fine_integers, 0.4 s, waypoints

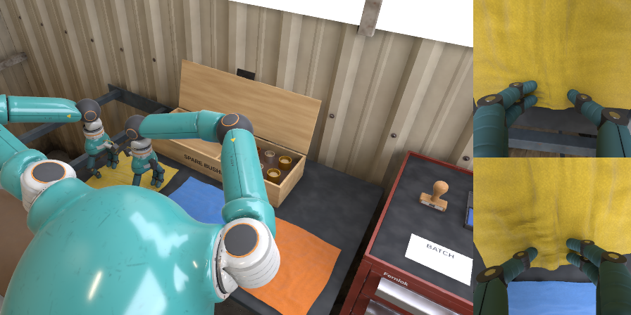R 381 196 17, 0 0 -100, 98 -19 0, 41, tips 0 -30 146, 12 28 146, -12 28 146. L 403 387 17, 1 0 -100, -99 10 -1, 43, tips 0 31 146, 12 -29 147, -12 -29 147. Base. Camera -280 -339 789, 74 27 -62, 36 -93 2
38085,19648,1664,24196,19978,-15,4085,0,-2984,14557,1151,2796,14606,-1151,2827,14595,40314,38677,1720,-21007,23231,-32,4263,0,3050,14551,1152,-2939,14664,-1151,-2906,14652,0,0,0

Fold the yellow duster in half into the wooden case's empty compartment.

38103,19656,1909,24218,20038,-127,4337,0,-3024,14569,1152,3113,14719,-1151,3031,14697,40314,38678,1339,-21016,23252,-48,4117,0,2953,14552,1152,-2840,14666,-1151,-2878,14660,-7,-7,0
